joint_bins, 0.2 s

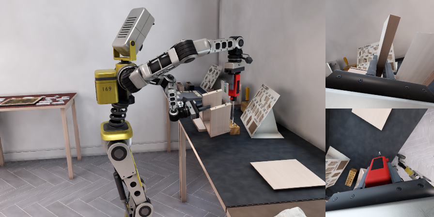R joints 125 35 -123 64 -60 93 78, 538 -287 1168, 0 0 -100, -83 -56 0, 42. L joints 74 6 -123 96 -28 -103 91, 510 -13 1009, 98 -4 20, 6 -88 -48, 16. Torso joints 465. Base. Camera -107 -1569 1432, 21 94 -25, 97 -22 -3

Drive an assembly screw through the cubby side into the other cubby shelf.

128 128 128 127 128 128 128 74 120 130 135 123 111 128 93 1 127 128 128 128
